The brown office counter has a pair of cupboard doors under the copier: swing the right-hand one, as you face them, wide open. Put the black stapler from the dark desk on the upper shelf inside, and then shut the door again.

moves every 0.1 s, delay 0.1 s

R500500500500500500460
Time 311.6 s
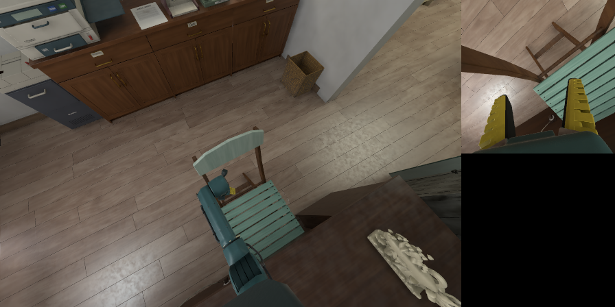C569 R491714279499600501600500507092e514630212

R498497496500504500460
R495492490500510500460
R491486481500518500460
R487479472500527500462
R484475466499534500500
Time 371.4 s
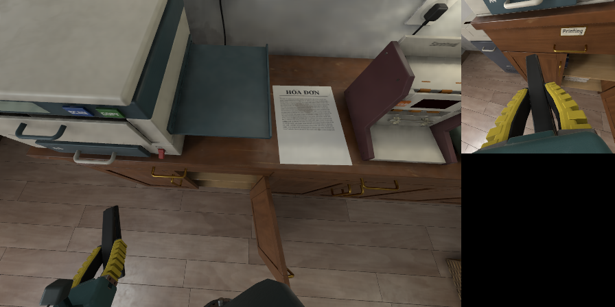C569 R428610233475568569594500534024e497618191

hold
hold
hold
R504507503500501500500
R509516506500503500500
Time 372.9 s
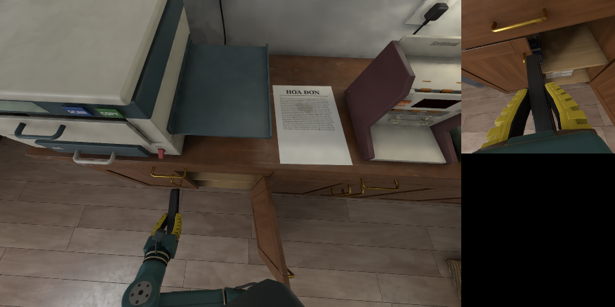C569 R453655252498568573600500502024e524628195

R524542518500509500500
R524542519500508501500
R524541521500507501500
R525539523500507500500
R523536525500505500500
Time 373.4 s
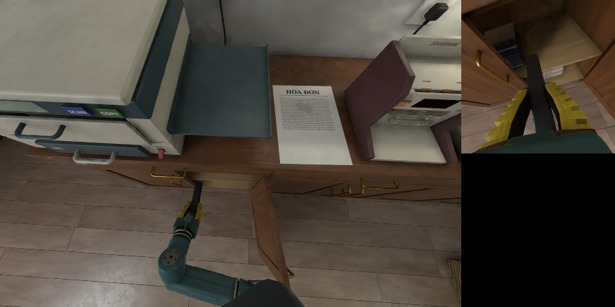C569 R467678263510569572599500487024e529630194

R522533526501503500500
R522530528501502500500
R522528529
R521526531
R520524533
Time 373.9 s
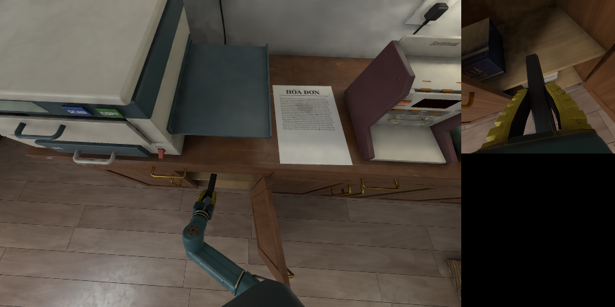C569 R479695279512568572599500483024e526631194

R518521535
R516518536
R512513536
R510509535
R507505536
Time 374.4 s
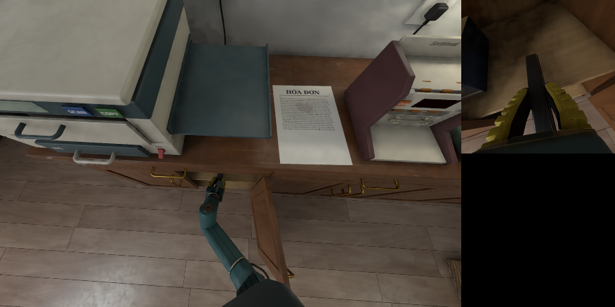C569 R488705297512568572599500483024e518631203

R505503537
R504502538
R505502537500500500500
R504502531
R503503523
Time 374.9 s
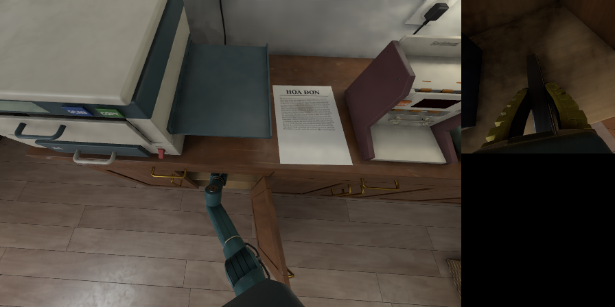C569 R491708316512568572599500483024e510627220

R501506513
R500508505
R499505500
hold
hold
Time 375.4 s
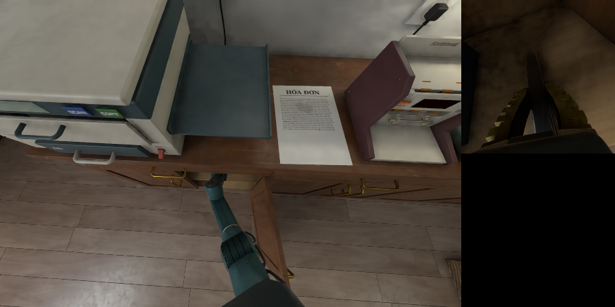C569 R492710320512568572599500483024e508624227

R500502499500500500533
hold
hold
hold
hold
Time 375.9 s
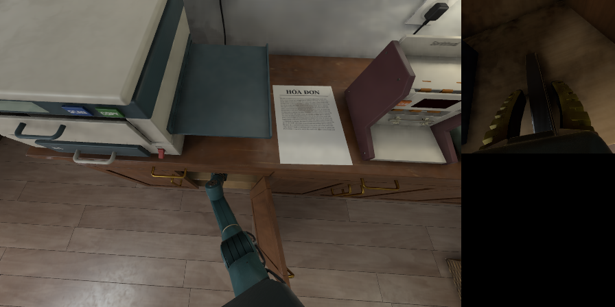C569 R492711319512568572599500483053e508624227

hold
R500499499
R499493495
R499488489
R497486479
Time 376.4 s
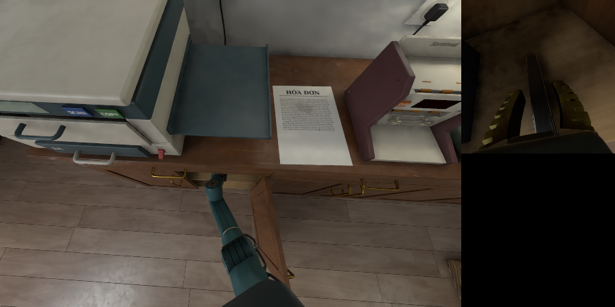C569 R491708317512568572599500483053e510626221

R496485471
R494487462
R493491455
R491492451
R489490451
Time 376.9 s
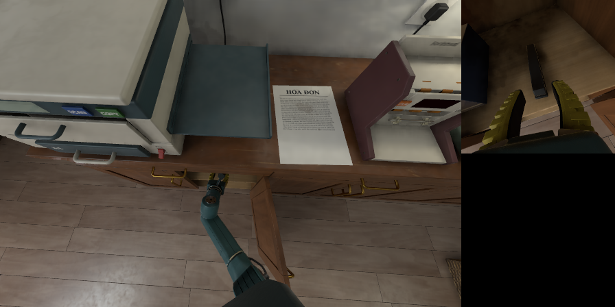C569 R487701296512568572599500483053e520631200

R487486453
R485481456
R483475460499501500500
R483469465499502500460
R489459475498505501460
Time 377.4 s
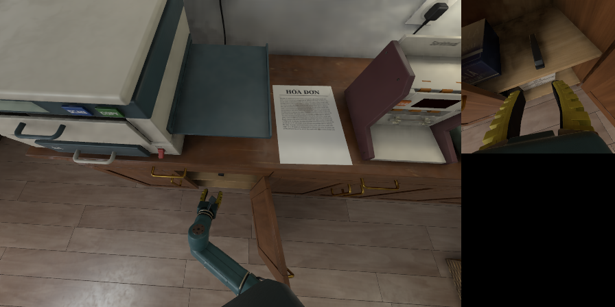C569 R479689272513569572598500482051e531630192

R497451485497509501460
R506445496497512501460
R511442503496513501500
R515441503495513501500
R516441501494512502500e483497507
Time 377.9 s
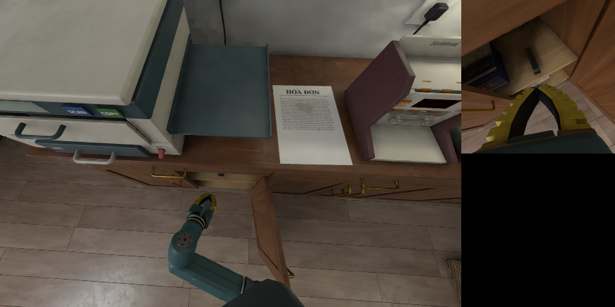C569 R482660269523574563593502464000e530628192

R517442498493511502500e482497509
R516444497493510502500e478495511
R512457497495508501500
R509471497497506500500
R508478497497505500500
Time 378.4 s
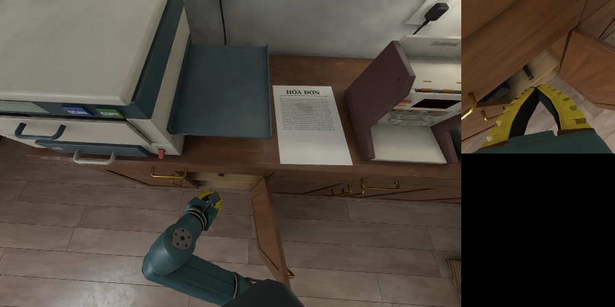C569 R490634267528582551587501451000e522625196

R507479498497504501500
R506480499498503501500
R506483498498502500500
R503491499499502500500
R500497500
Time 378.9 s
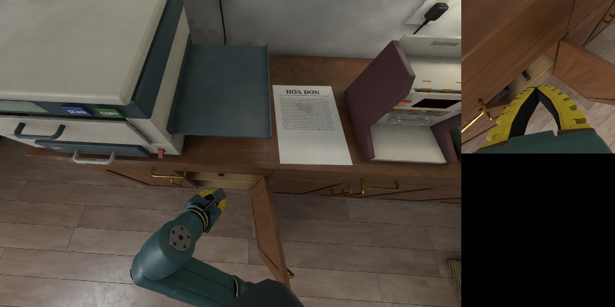C569 R492625266529584546585500447000e522615197

hold
hold
B499500500
B492504500
B481512501
Re505494497 B468520502
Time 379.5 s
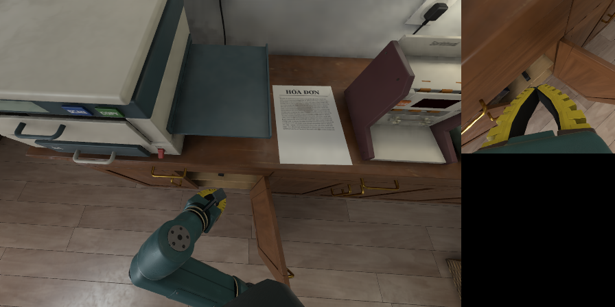C569 R492625266529584546585500447000e521615194

B458525502
B453528502
B454528502
B459525501
B469519501
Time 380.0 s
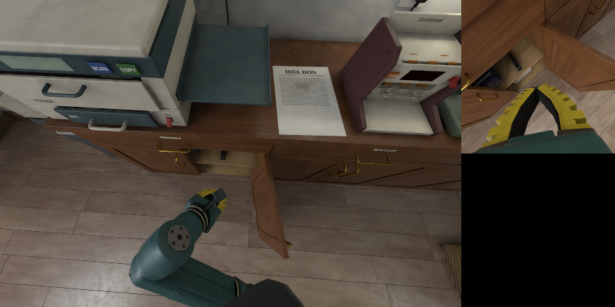C569 R492625266529584546585500447000e522614194

B482512501
hold
R500499504
hold
hold
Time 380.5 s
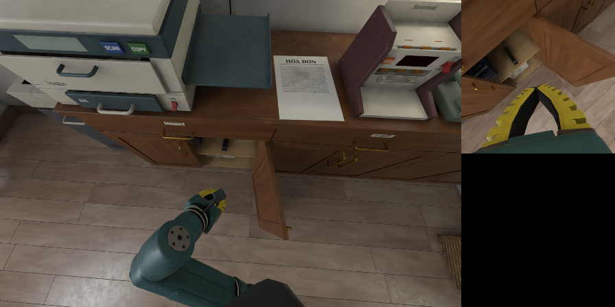C569 R492625266529584546585500447000e522614196

hold
hold
hold
hold
hold
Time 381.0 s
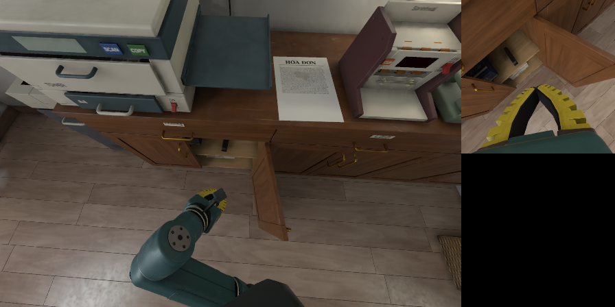C569 R492625266529584546585500447000e522614196

R508503503498505503500e502498499
R518507506496511506500
R531513510494518510500
R540517513492524514500
R547517513492529517500
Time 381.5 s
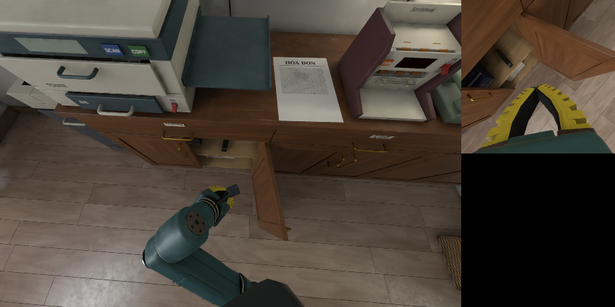C569 R505631270526592531568506427000e523614197

R550516510493532518500
R550514505494533519500
R549511502495533520500
R547508499497532520500
R546506496499532520500
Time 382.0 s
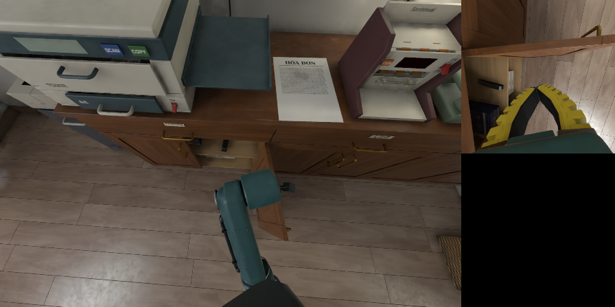C569 R529638273504599511516511402000e525613199

R545503493500533520500
R544499492501533520500
R543496490503532520500
R542496488504532519500
R536505488505528517500
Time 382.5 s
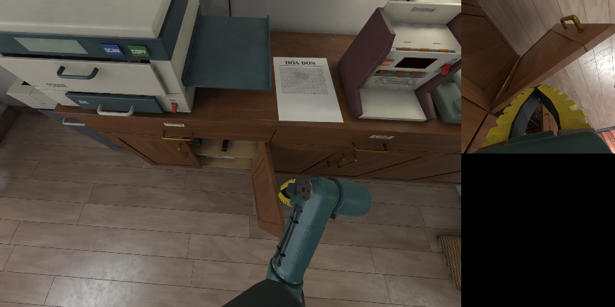C569 R553638268474594521453506412000e528611199

R528519490504523513500
R514533494502514507500
R502540498501505502500
R494539500
R492533500
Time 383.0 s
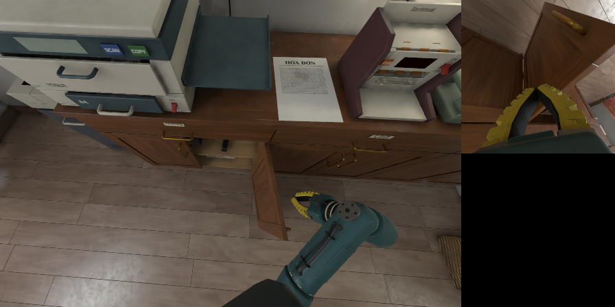C569 R562653265465587534429499429000e526615195

R489521498
R487509498
R491503499
R497501500
hold
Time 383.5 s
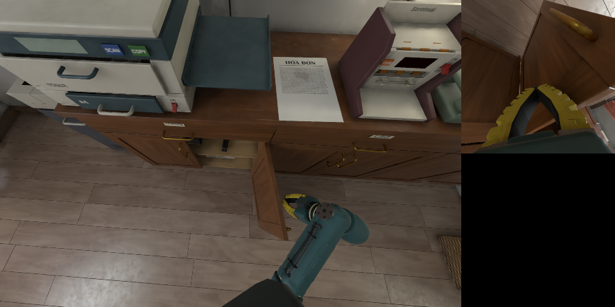C569 R557661264466588534429500429000e523616192

hold
R491499499500501500500
R482499498500502501500
R475500496500504501500
R470501497501506501500
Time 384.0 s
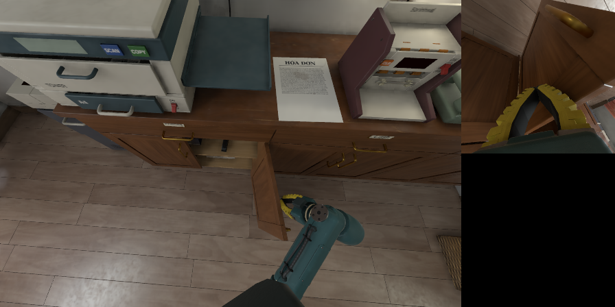C569 R552660264467588535428500431000e520615186

R464501498501507501500
R460500500501508501500
R458500503501509501500
R458500507501509501500
R459500511501509501500
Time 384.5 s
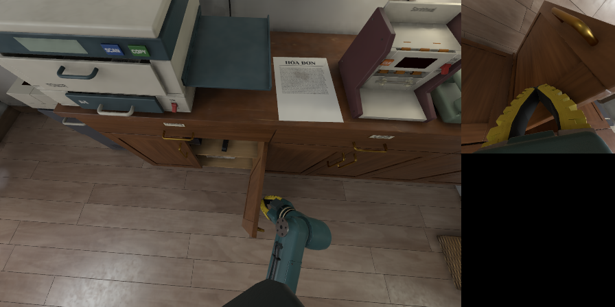C569 R532661264472587540418500443000e522612169

R459499514502509501500
R460500517502508501500
R462500520502508501500
R464499523501509501500
R467499524501509502500
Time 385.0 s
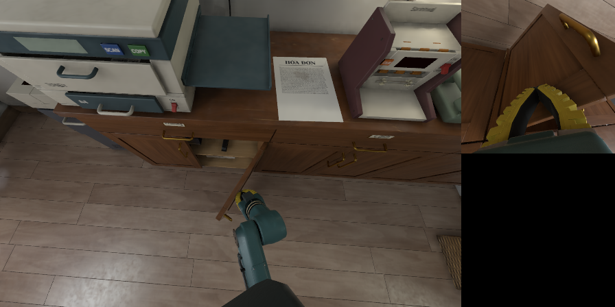C569 R510661273479586546410501457000e534614174

R470499525502508501500
R474500525501507501500
R477500525501507501500
R480500525501507501500
R482499524501506500500
